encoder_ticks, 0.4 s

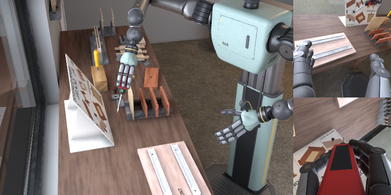R joints 117 82 -117 129 -52 -9 89, 526 -303 263, 54 27 -80, 53 62 57, 36, tips 0 -25 144, 23 24 147, 0 29 146, -23 27 147. L joints -17 47 23 138 -66 3 157, 419 185 251, 46 -75 -48, -81 -57 12, 126, tips 0 76 145, 23 -74 147, 0 -74 147, -23 -74 147. Torso joints 786. Base. Camera 1460 939 1204, -55 -63 -55, -75 66 -2
3380,2977,718,3510,1452,1943,3059,36,0,-25,144,23,24,147,0,29,146,-23,27,147,1859,2582,2313,3620,1291,2079,3833,126,0,76,145,23,-74,147,0,-74,147,-23,-74,147,786,0,0,2048

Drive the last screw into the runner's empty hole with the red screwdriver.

3414,3253,757,3570,1432,1926,2782,21,0,6,130,23,4,140,0,19,143,-23,9,141,1861,2583,2313,3620,1291,2079,3834,126,0,76,145,23,-74,147,0,-74,147,-23,-74,147,785,0,0,2048
